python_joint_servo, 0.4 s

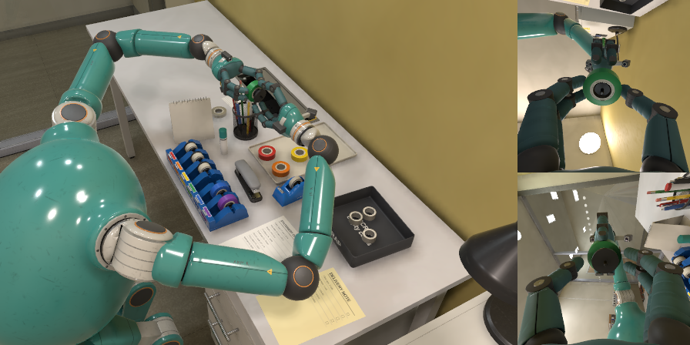R joints 89 54 -27 96 -35 49 -56, 539 7 290, -10 99 12, -3 11 -99, 58, tips 0 -38 146, 12 36 147, -12 37 147. L joints 116 85 -67 108 -7 33 20, 536 43 294, 12 -99 -10, 99 12 -2, 44, tips 0 30 145, 12 -32 146, -12 -31 146. Torso joints 273. Base. Camera -22 -874 985, 39 62 -68, 85 -53 0
right.servo_j([1.554, 0.947, -0.468, 1.674, -0.612, 0.856, -0.978])
right.gripper.move(0.058)
right.move_thumb(0.000, -0.038, 0.146)
right.move_index(0.012, 0.036, 0.147)
right.move_middle(-0.012, 0.037, 0.147)
left.servo_j([2.030, 1.486, -1.170, 1.888, -0.121, 0.581, 0.347])
left.gripper.move(0.044)
left.move_thumb(0.000, 0.030, 0.145)
left.move_index(0.012, -0.032, 0.146)
left.move_middle(-0.012, -0.031, 0.146)
torso.move(0.273)
base.move(0.000, 0.000, 0.000)

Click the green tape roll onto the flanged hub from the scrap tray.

right.servo_j([1.550, 0.950, -0.463, 1.671, -0.608, 0.863, -0.981])
right.gripper.move(0.064)
right.move_thumb(0.000, -0.041, 0.146)
right.move_index(0.012, 0.039, 0.147)
right.move_middle(-0.012, 0.040, 0.147)
left.gripper.move(0.029)
left.move_thumb(0.000, -0.015, 0.119)
left.move_index(0.012, 0.007, 0.130)
left.move_middle(-0.012, 0.007, 0.131)
